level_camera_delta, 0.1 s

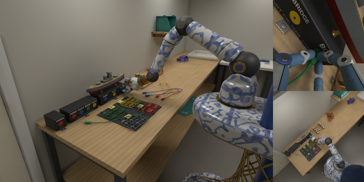R -84 469 1096, -72 52 46, 26 -42 87, 10, tips 0 -16 145, 5 2 144, -15 9 144. Base. Camera 514, 0 41 91, 100 0 0

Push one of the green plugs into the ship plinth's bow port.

R508503495501500502501t500499500i501501500m500500500
